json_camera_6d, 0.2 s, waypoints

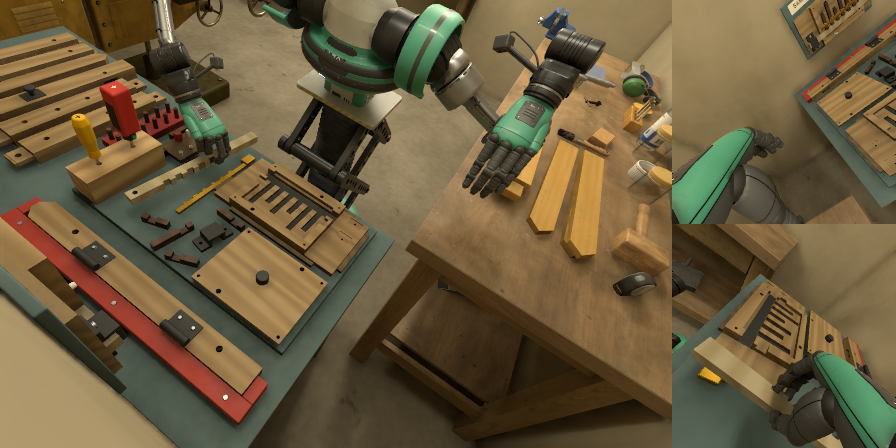R -301 -175 865, -21 60 77, 74 61 -28, 18, tips 16 30 124, 25 63 126, 6 64 125, -10 43 56, -22 42 51. L 266 -103 642, -21 61 77, 54 -58 61, 96, tips 15 12 123, 21 -106 124, 4 -106 125, -13 -107 122, -28 -104 102. Base. Camera 1515, 21 -61 -77
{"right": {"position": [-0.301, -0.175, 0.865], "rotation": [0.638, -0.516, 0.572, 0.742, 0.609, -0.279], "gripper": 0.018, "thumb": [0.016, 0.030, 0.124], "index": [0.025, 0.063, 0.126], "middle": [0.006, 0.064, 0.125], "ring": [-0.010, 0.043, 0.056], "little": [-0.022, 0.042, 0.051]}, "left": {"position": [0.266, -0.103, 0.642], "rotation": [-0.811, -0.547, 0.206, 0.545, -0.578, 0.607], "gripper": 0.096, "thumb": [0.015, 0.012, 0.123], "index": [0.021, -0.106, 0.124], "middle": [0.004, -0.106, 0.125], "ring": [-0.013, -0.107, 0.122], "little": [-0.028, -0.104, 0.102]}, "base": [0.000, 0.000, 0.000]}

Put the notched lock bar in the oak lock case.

{"right": {"position": [-0.262, -0.161, 0.860], "rotation": [0.751, -0.404, 0.522, 0.626, 0.687, -0.369], "gripper": 0.003, "thumb": [0.019, 0.057, 0.114], "index": [0.022, 0.049, 0.121], "middle": [0.006, 0.051, 0.120], "ring": [-0.011, 0.042, 0.056], "little": [-0.021, 0.041, 0.051]}, "left": {"position": [0.266, -0.103, 0.642], "rotation": [-0.811, -0.548, 0.206, 0.545, -0.578, 0.607], "gripper": 0.096, "thumb": [0.015, 0.012, 0.123], "index": [0.021, -0.106, 0.124], "middle": [0.004, -0.106, 0.125], "ring": [-0.013, -0.107, 0.122], "little": [-0.028, -0.104, 0.102]}, "base": [0.000, 0.000, 0.000]}
